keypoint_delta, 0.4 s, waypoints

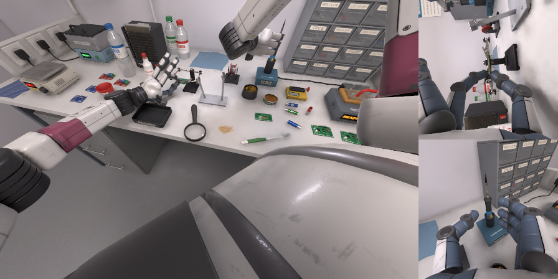R 229 221 615, 68 25 69, 72 -1 -70, 35, tips 0 -27 145, 23 26 147, 0 25 147, -23 25 146. L -141 342 541, 70 9 71, -17 98 4, 4, tips 0 13 144, 23 -102 129, 0 -8 147, -23 -102 129. Camera 421, 0 82 57, 100 0 0

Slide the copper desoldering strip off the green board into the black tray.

R500500500497500503503500497t500500500i500501500m500500500r500500500 L496500500500495501499504501t500495500i500500500m500505499r500500500
